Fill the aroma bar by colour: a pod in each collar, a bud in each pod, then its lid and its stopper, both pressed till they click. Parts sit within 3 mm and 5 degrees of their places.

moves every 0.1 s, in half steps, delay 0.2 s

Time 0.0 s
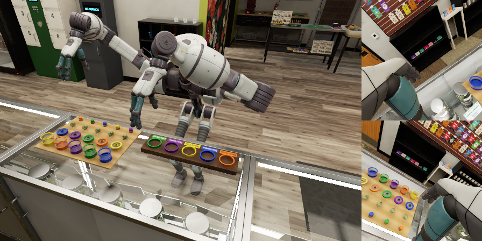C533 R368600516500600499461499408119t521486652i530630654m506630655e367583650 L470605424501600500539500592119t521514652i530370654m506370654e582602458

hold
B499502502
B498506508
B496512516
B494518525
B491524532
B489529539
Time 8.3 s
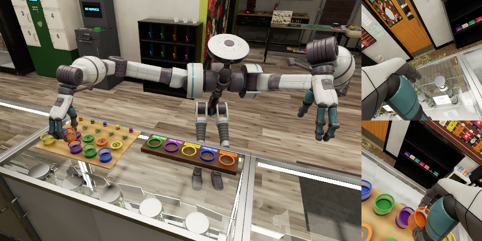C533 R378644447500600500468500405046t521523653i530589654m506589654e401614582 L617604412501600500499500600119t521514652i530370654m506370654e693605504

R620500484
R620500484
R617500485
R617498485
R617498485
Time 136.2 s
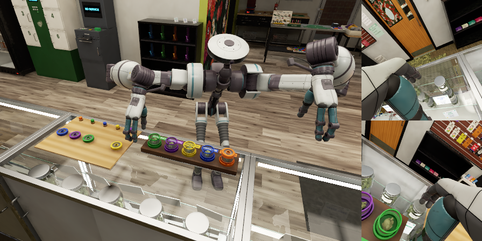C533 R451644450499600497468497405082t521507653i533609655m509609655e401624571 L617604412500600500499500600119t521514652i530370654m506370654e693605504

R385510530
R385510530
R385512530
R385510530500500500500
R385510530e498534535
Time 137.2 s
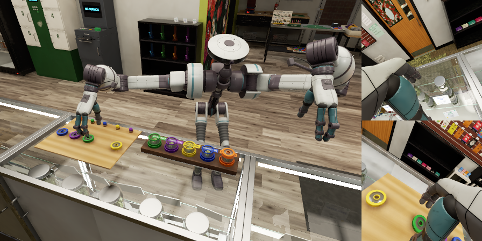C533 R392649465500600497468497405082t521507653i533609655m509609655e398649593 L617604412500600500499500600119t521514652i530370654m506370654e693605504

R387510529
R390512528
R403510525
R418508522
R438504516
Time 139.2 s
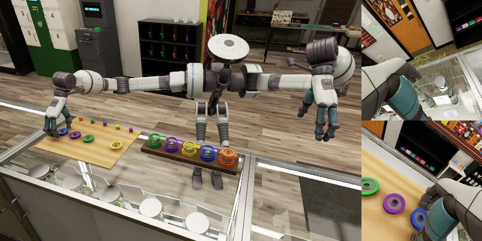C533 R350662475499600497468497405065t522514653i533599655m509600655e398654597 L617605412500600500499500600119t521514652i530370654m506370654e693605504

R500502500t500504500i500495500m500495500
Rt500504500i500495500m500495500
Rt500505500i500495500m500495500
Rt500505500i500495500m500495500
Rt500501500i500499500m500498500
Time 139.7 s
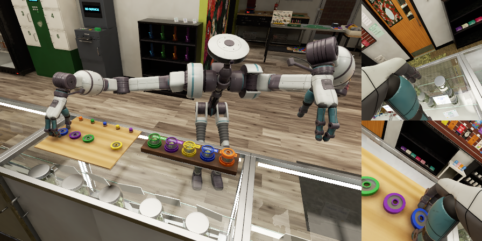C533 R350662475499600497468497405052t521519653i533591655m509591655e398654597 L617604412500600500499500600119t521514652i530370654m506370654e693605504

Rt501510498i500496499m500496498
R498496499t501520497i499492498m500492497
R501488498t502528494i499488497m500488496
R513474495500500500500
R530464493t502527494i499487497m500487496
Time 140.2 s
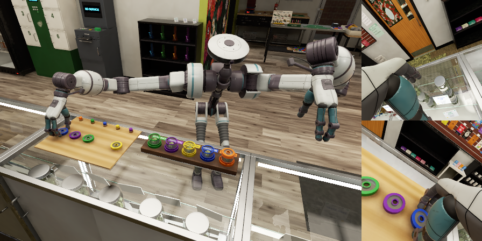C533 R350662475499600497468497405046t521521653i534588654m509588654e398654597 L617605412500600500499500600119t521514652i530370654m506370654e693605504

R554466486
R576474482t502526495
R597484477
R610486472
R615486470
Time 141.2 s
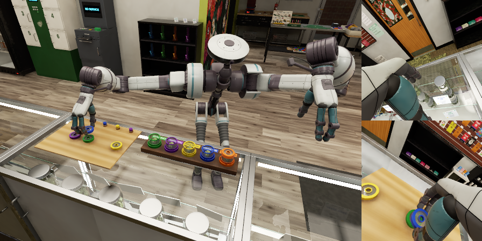C533 R391651465499600497468497405045t521522653i534588654m509588654e398651594 L617605412501600500499500600119t521514652i530370654m506370654e693605504

R617486471
R617488471
R615486470
R615486470
R615486470
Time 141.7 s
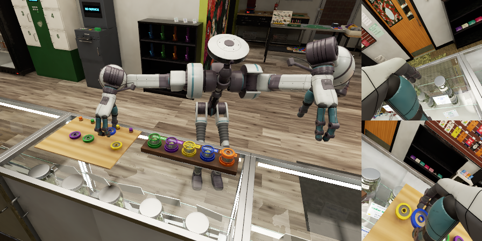C533 R421648458499600497468497405045t521522653i534588654m508588654e397642587 L617604412501600500499500600119t521514652i530370654m506370654e693605504

R615486470
R615488470e514440440
R615488470e520438434
R617490471e524440429
R615490470e528436429
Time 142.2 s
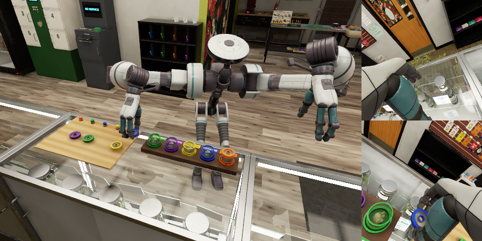C533 R451645451499600498468497405045t521522653i534588654m508588654e400627573 L617604412501600500499500600119t521514652i530370654m506370654e693605504

R617494471500500500500
R615494470t504527494m500487496
R615494470
R615496470e550440422
R617496471e555444420
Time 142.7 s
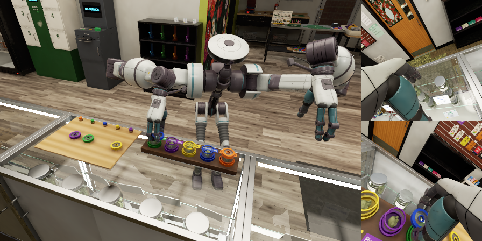C533 R480643444499600498468498405045t522522653i534588654m509588654e408610555 L617604412501600500499500600119t521514652i530370654m506370654e693605504

R615496470e562446421
R615494470e568446422
R615494470e570450426
R607494473e571458430
R597498477
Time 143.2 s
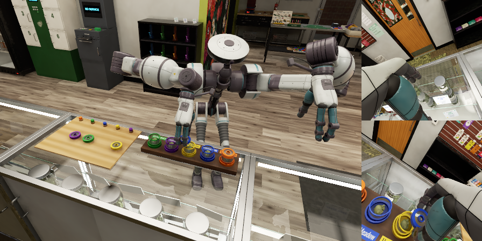C533 R510642437499600498468498405045t522522653i534588654m509588654e423595535 L617605412501600500499500600119t521514652i530370654m506370654e693605504

R579500481
R562504484
R538510490
R521512495
hold
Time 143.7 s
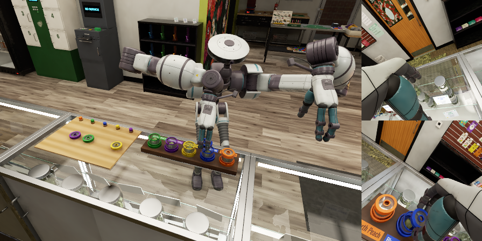C533 R531642432499600498468498405045t523522653i534588654m509588654e440586520 L617605412501600500499500600119t522514652i530370654m506370654e693605504

R500502500498500499500
hold
R500500500
hold
R501506498
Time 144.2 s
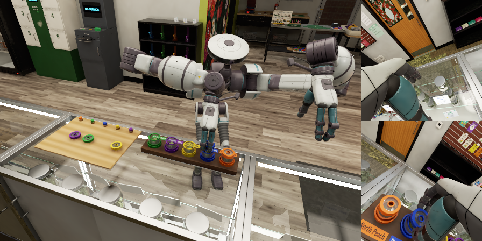C533 R533644431499600497468497405045t523522653i534588654m509588654e441585519 L617604412500600500499500600119t521514652i530370654m506370654e693605504

R499512497
R499518497
R500516500e498512495
R500512500
R500510500
R500510500
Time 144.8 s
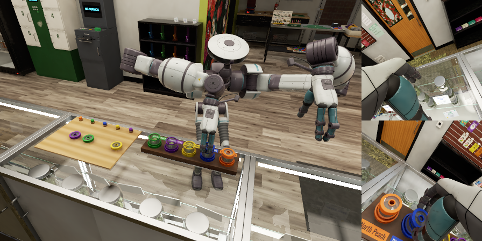C533 R533646431499600498468497405045t523522653i534588654m509588654e441587518 L617605412500600500499500600119t521514652i530370654m506370654e693605504

R502514501
R500516500
R500520500t502527494i498486497
R500524500
R500526500
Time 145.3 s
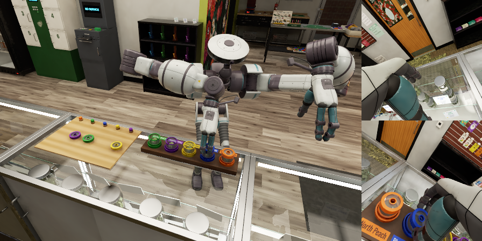C533 R533648431499600497468497405045t522522653i534588654m509588654e441588518 L617604413500600500499500600119t521514652i530370654m506370654e693605504

R500526500
R500526500
R500520500
R500512500
R500502500
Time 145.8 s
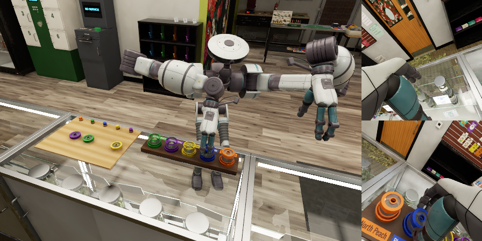C533 R533649431500600496468496405045t522523653i534588654m509588654e441588517 L617604413500600500499500600119t521514652i530370654m506370654e693605504

R501492498
R501488498
hold
hold
hold
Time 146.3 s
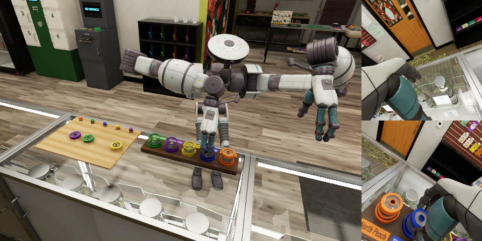C533 R533648431499600497468497405045t522522653i534588654m509588654e441587518 L617605412500600500499500600119t521514652i530370654m506370654e693605504

hold
R500504500t501520496i499490498m500490497
R500506500t500507499i500497499m500497499
R500506500t500499500i500501500m500501500
hold
Ri500501500m500501500
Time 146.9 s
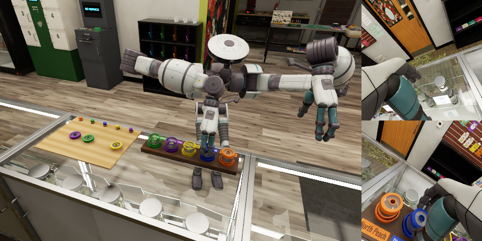C533 R533648431499600497468497405046t522522653i534588654m509588654e441587518 L617604412500600500499500600119t521514652i530370654m506370654e693605504

R500498500t501500500i500501500
R499488502t500498500i500503500m500503500
R495476502t500494500i499509500m500509500e496498504
R478468505t499491500i499511500m500512500e483502516
R455470509t499490500i499512500m500512500e468508529
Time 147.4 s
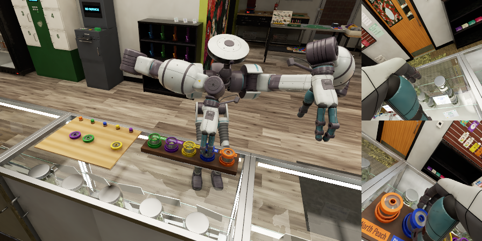C533 R533647431499600497468497405051t523520653i534591655m509591655e441587518 L617605412500600500499500600119t521514652i530370654m506370654e693605504

R426482514t499490500i500511500m500511500
R404492517i500508500
R389502521t500497500
R386502522e427548571
R384504523t500501500e431554571
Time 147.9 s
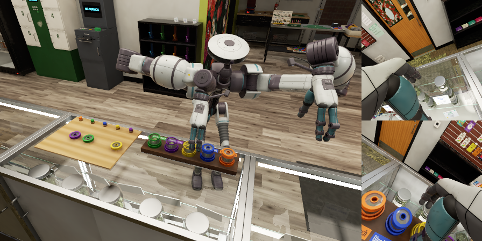C533 R519642433499600497468497405080t521507653i534607655m509608655e432589527 L617605412500600500499500600119t521514652i530370654m506370654e693605504

R385506521e438552572
R385504521e441554573
R386504522e447558570
R384506523
R384506523
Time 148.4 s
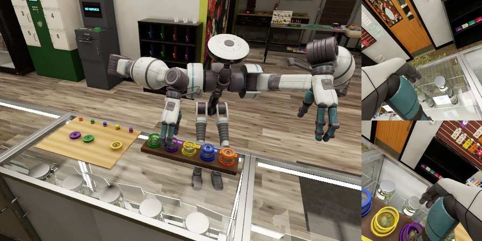C533 R490642438500600497468497405082t521507653i534609655m509609655e414602545 L617604412500600500499500600119t521514652i530370654m506370654e693605504

R385506521
R386508522
R386514522
R386520522
R389528521
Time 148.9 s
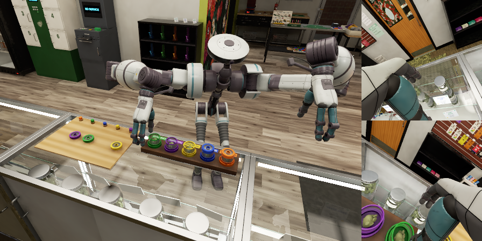C533 R463644443500600497468497405082t521507653i534609655m509609655e404617563 L617604412500600500499500600119t521514652i530370654m506370654e693605504

R394532521
R406528518
R421524514
R442518509
R461514507
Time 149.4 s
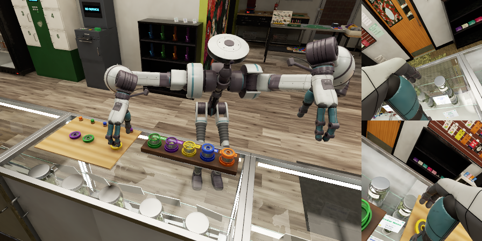C533 R433650449500600497468497405082t521507653i534609655m509609655e399632577 L617604412500600500499500600119t521514652i530370654m506370654e693605504

R480506504
R492502503
hold
hold
hold
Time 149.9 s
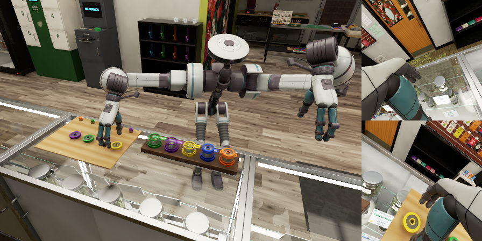C533 R424653450499600497468497405082t521507653i534609655m509609655e398636581 L617604412500600500499500600119t521514652i530370654m506370654e693605504

R505510498t500503500i500496500m500497500
R513520497t500505500i500495500m500495500
R513530497i500495500
R510532498t500505500i500495500m500495500
R505532498t500504500i500495500m500495500
R503526499t500504500i500495500m500495500
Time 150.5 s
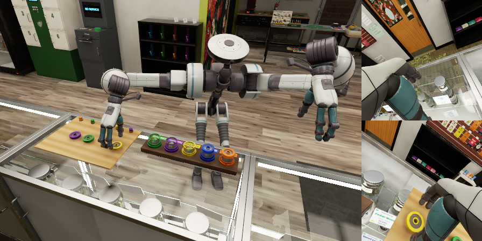C533 R425656450499600497468497405075t521510653i534605655m509605655e398637581 L617604412500600500499500600119t521514652i530370654m506370654e693605504

R500518500t500504500i500495500m500495500
R500512500t500504500i500495500m500495500
Rt500504500i500495500m500495500
Rt500504500i500495500m500495500
Rt500504500i500495500m500495500
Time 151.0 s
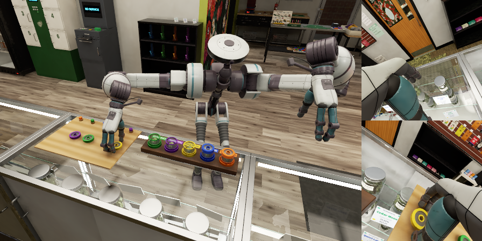C533 R426662450499600497468497405061t522516653i533597655m509598655e398638582 L617604412500600500499500600119t522514652i530370654m506370654e693605504

Rt500505500i500495500m500495500
Rt500505500i500495500m500495500
Rt500505500i500495500m500495500
R498502499500500500500t500501500i500499500m500499500
Rt501511498i500496499m500496498
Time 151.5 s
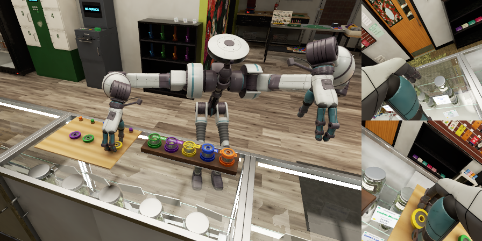C533 R426662450499600497468497405050t521519653i533590655m509590655e398638582 L617604412500600500499500600119t521514652i530370654m506370654e693605504

R500496500t501521497i499492498m500492497
R502488501t502528494i499488497m500488496
R512472499
R524460496t502527494i498486497m499486496
R548454493i498486497
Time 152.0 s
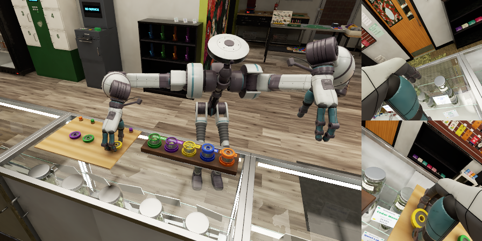C533 R426661450499600497468497405046t521522653i534588654m509589654e398638582 L617605412500600500499500600119t521514652i530370654m506370654e693605504

R571456488
R590458485e510452453
R604458485e514448445
R612462482e520440438
R614464483e524434438
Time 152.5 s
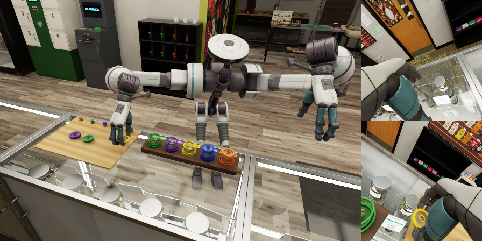C533 R440651448499600497468497405045t521522653i534588654m508588654e399629575 L617604412501600500499500600119t521514652i530370654m506370654e693605504

R615474484e528438436
R616482482
R618490483
R616494482
R618494483e547442427
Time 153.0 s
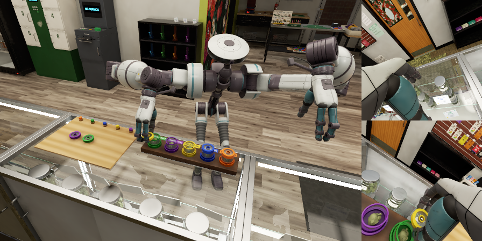C533 R469643444499600497468497405045t521523653i534587654m508588654e406614559 L617604412501600500499500600119t521514652i530370654m506370654e693605504

R616494482e550448427
R609494483
R597494484
R580498488
R562502493
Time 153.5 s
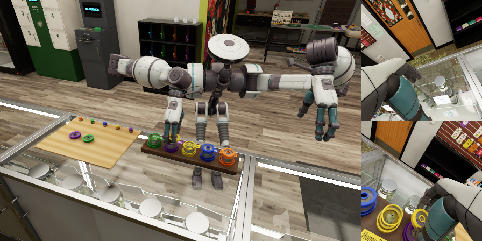C533 R498642440499600498468497405044t521523653i534587654m508588654e418599541 L617605412501600500499500600119t521514652i530370654m506370654e693605504

R538508495
R520512496
R507510499e502508492
hold
hold
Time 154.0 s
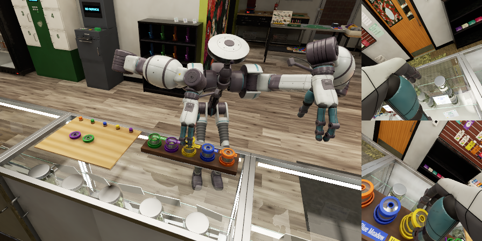C533 R512643438499600498468498405044t521523653i534587654m508588654e426592532 L617605412500600500499500600119t521514652i530370654m506370654e693605504

hold
hold
R501508498
R502516496
R504518497
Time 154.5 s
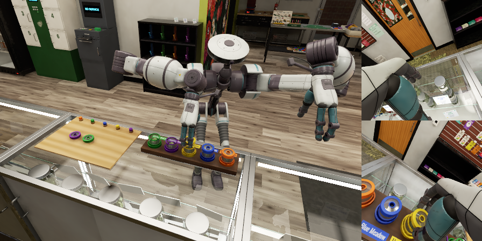C533 R513644438499600498468497405044t521523653i534587654m508588654e426593532 L617604412500600500499500600119t521514652i530370654m506370654e693605504

R503514499
R500512500
R499510502
R500512500
R500512500
